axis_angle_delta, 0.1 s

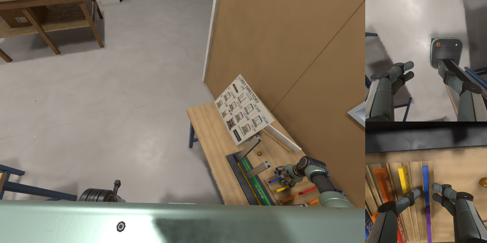R 321 -561 73, 0 0 -100, 95 32 1, 23, tips 0 -20 145, 12 20 147, -12 20 147. L 152 252 242, 0 3 -100, -4 -100 -3, 49, tips 0 34 146, 12 -32 146, -12 -32 146. Base. Camera 121 0 943, 55 1 -83, 2 -100 0

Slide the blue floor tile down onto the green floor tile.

right position: 0.1 -0.1 -2.5; rotation: -0.91 -0.38 0.17 0.1; gripper: 1.6; thumb: 0.0 0.6 -0.2; index: 0.0 -0.5 -0.1; middle: 0.0 -0.5 -0.1
left position: 0.0 0.0 0.0; gripper: 5.0; thumb: 0.0 0.0 0.0; index: 0.0 0.0 0.0; middle: 0.0 0.0 0.0
base: 0.0 0.0 0.0
